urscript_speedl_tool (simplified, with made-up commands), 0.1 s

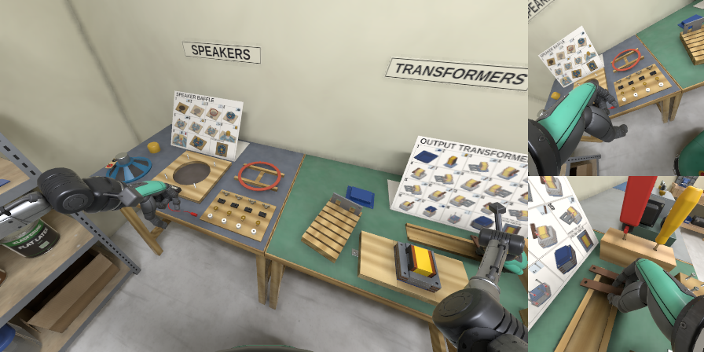R 724 621 301, 16 91 39, 93 -1 -37, 4, tips 15 34 124, 16 62 125, 7 44 65, -10 41 58, -21 41 52. L -245 420 308, 17 98 -4, -26 1 -97, 26, tips 15 -18 125, 15 -75 126, 6 -43 74, -10 -40 66, -22 -39 60. Base. Head 0 42. Camera 649, 0 68 74, 100 0 0

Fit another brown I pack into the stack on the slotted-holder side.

right: speedl(in_tool([0.032, -0.009, -0.080, 0.00, 0.00, 0.00]), a=5)
right: rq_move(255)
right: set_thumb([0.000, 0.000, 0.000])
right: set_index([0.000, 0.000, 0.000])
right: set_middle([0.000, 0.000, 0.000])
right: set_ring([0.000, 0.000, 0.000])
right: set_little([0.000, 0.000, 0.000])
left: speedl(in_tool([0.000, 0.000, 0.000, 0.00, 0.00, 0.00]), a=5)
left: rq_move(186)
left: set_thumb([0.000, 0.000, 0.000])
left: set_index([0.000, 0.000, 0.000])
left: set_middle([0.000, 0.000, 0.000])
left: set_ring([0.000, 0.000, 0.000])
left: set_little([0.000, 0.000, 0.000])
set_base([0.000, 0.000, 0.00])
set_head([0.00, 0.00])
